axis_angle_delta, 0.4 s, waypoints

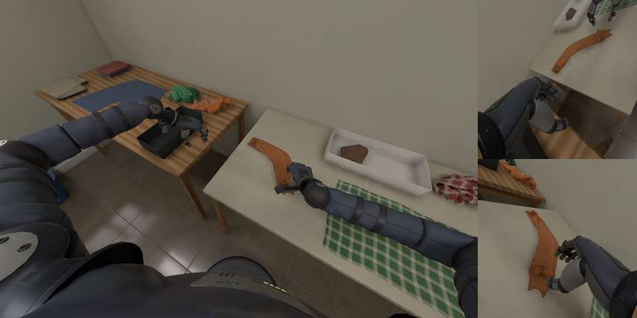R 513 -124 888, 26 4 -97, 95 15 26, 50, tips 15 14 125, 21 79 125, 4 79 125, -13 79 122, -28 81 110. L 557 294 975, 0 -1 -100, -65 76 0, 50, tips 15 -14 125, 21 -79 125, 4 -79 125, -13 -80 122, -27 -82 109. Base. Head 12 52. Camera 124 16 1472, 60 13 -79, 21 -98 0

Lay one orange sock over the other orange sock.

right position: 0.0 -2.3 0.0; rotation: 0.00 -0.01 -1.00 2.2; gripper: 5.0; thumb: 0.0 0.0 0.0; index: 0.0 0.0 0.0; middle: 0.0 0.0 0.0; ring: 0.0 0.0 0.0; little: 0.0 0.0 0.0
left position: 1.8 -2.6 0.0; rotation: -0.01 0.03 -1.00 2.9; thumb: 0.0 0.0 0.0; index: 0.0 0.0 0.0; middle: 0.0 0.0 0.0; ring: 0.0 0.0 0.0; little: 0.0 0.0 0.0
base: -0.6 0.0 2.0
head: -0.1 0.0
